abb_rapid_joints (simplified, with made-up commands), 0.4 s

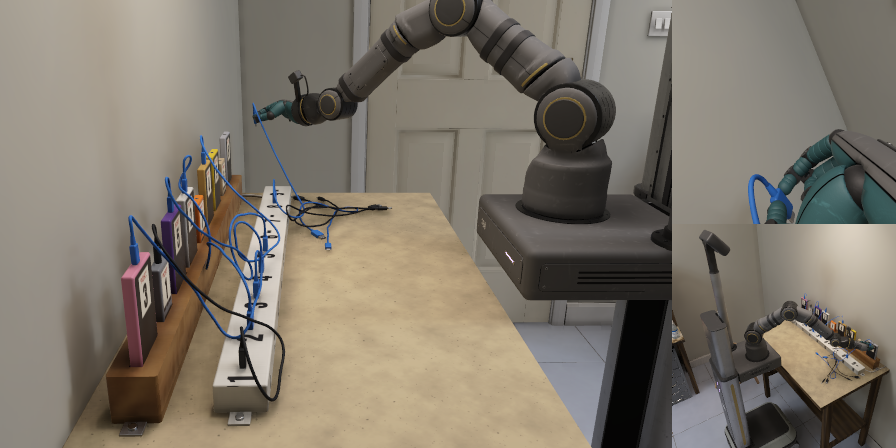R joints 39 46 1 86 2 -27 76, 608 -391 1012, 95 0 -32, 0 -100 0, 3, tips 14 28 90, 15 49 92, 6 38 53. Torso joints 564. Base. Camera 472 986 1243, -3 -94 -33, -100 3 1
MoveAbsJ [38.7,45.9,1.1,86.1,1.6,-27.3,76.5], v10, fine, tool0;
g_MoveTo 2.6;
Set_thumb [14.0,28.2,90.5];
Set_index [15.3,48.6,92.2];
Set_middle [5.7,38.2,52.9];
Set_torso [564.3];
Set_base [0.0,0.0,0.0];

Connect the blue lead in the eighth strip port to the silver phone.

MoveAbsJ [27.2,51.3,-4.9,78.3,24.6,-27.2,67.8], v150, fine, tool0;
g_MoveTo 0.0;
Set_thumb [14.9,33.1,88.5];
Set_index [16.6,44.2,89.7];
Set_middle [5.7,37.4,53.4];
Set_base [0.0,0.1,0.0];
